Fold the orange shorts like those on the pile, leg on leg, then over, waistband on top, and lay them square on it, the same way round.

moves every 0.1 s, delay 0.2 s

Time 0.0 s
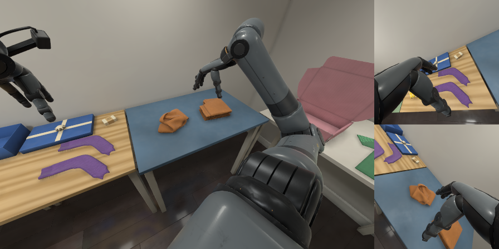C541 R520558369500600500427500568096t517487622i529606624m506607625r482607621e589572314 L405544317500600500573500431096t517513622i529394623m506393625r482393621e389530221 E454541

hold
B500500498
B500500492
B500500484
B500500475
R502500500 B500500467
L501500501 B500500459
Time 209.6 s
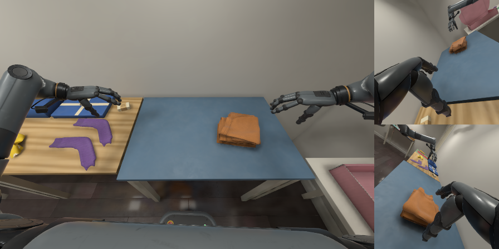C550 R600590338471595510410469531096t517487622i529605624m506607624r482607621e625567244 L409592352535593514415538464096t517513622i529398625m506393625r482393621e379577255 E502550

hold
hold
hold
hold
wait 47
done
